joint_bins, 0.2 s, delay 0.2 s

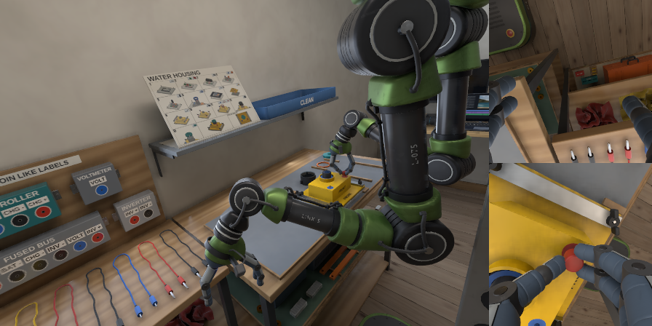R joints 14 -12 128 23 -90 141, 395 -264 122, -9 -5 -99, -86 -50 10, 7, tips 0 -12 144, 12 12 146, -12 12 146. L joints 40 -17 131 -20 -79 -152, 298 457 124, -1 1 -100, 33 94 1, 109, tips 0 64 146, 12 -63 147, -12 -63 147. Torso joints 669. Base. Camera -73 655 586, 74 -58 -35, -65 -74 -16

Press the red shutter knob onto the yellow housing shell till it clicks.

128 129 130 128 125 129 0 128 128 128 128 128 128 128 128 128 128 128 128 128 128 128 222 128 128 128 128 128 128 128 128 128 128 128 128 128
